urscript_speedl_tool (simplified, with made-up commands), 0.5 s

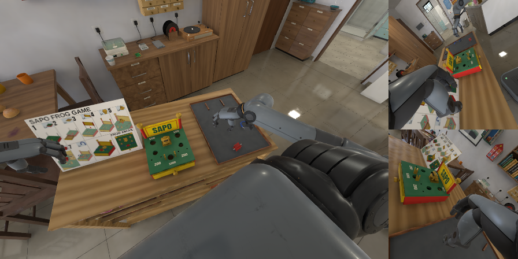R 140 552 416, -3 100 2, -87 -4 50, 50, tips 17 13 124, 27 80 125, 6 80 125, -13 40 67. L -469 439 175, 1 100 -1, -73 0 -68, 35, tips 17 -21 123, 26 -72 125, 6 -73 124, -15 -73 121. Base. Head -33 54. Camera 1596, 0 81 59, 100 0 0

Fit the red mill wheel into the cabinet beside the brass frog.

right: speedl(in_tool([-0.048, -0.176, 0.159, 0.03, 0.00, 0.73]), a=5)
right: rq_move(122)
right: set_thumb([0.000, 0.000, 0.000])
right: set_index([0.000, 0.000, 0.000])
right: set_middle([0.000, 0.000, 0.000])
right: set_ring([0.000, 0.000, 0.000])
left: speedl(in_tool([0.000, 0.000, 0.000, 0.00, 0.00, 0.00]), a=5)
left: rq_move(162)
left: set_thumb([0.000, 0.000, 0.000])
left: set_index([0.000, 0.000, 0.000])
left: set_middle([0.000, 0.000, 0.000])
left: set_ring([0.000, 0.000, 0.000])
set_base([0.000, 0.000, 0.000])
set_head([0.00, 0.00])
